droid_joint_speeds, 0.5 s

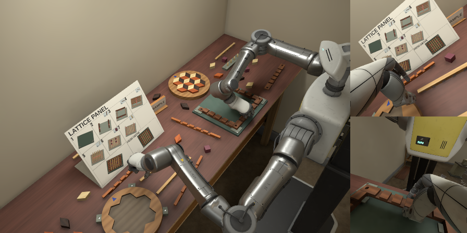R joints 89 25 -84 106 132 -95 -74, 388 -27 829, -6 -43 -90, -100 2 6, 14, tips 15 31 133, 17 74 136, 7 49 68, -11 46 60. L joints -6 79 13 110 71 -62 18, 541 608 889, 5 0 -100, -100 -1 -5, 23, tips 14 -23 134, 16 -78 135, 7 -47 80, -11 -44 72. Torso joints 597. Base. Camera -44 1077 1966, 45 -54 -71, -78 -62 -2

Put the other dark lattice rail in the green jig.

[0.06, 0.06, 0.07, 0.05, 0.09, -0.04, 0.04, 0.74, -0.003, -0.018, 0.001, -0.002, 0.012, -0.001, -0.002, -0.003, 0.023, 0.000, -0.003, 0.018, 0.00, 0.00, 0.00, 0.00, 0.00, 0.00, 0.00, 0.78, 0.000, 0.000, 0.000, 0.000, 0.000, 0.000, 0.000, 0.000, 0.000, 0.000, 0.000, 0.000, 0.000, 0.000, 0.000, 0.000]
